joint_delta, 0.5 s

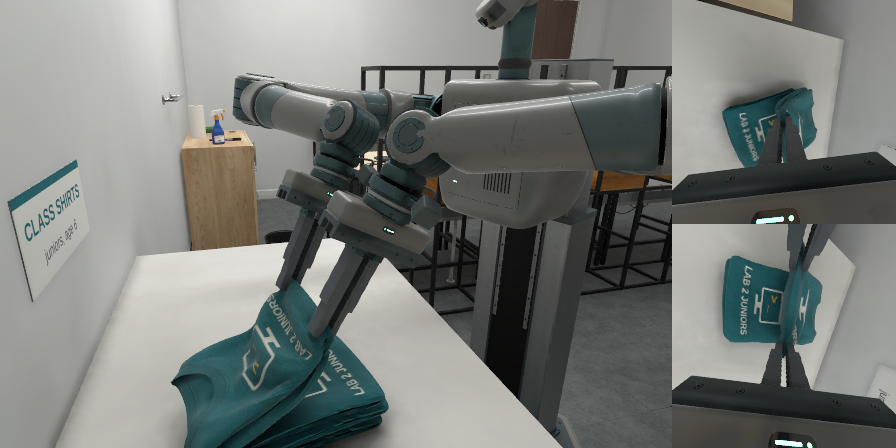R joints 98 14 -95 107 -111 87 15, 630 25 180, 46 -1 -89, 87 -18 46, 8. L joints 105 44 -104 114 -104 63 153, 661 166 182, 43 -18 -88, 87 -18 46, 8. Torso joints 625. Base. Camera 946 581 489, -56 -76 -32, -81 59 0

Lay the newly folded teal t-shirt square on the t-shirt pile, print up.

R479483467566447512585498 L471534478584408490575497 B500500500
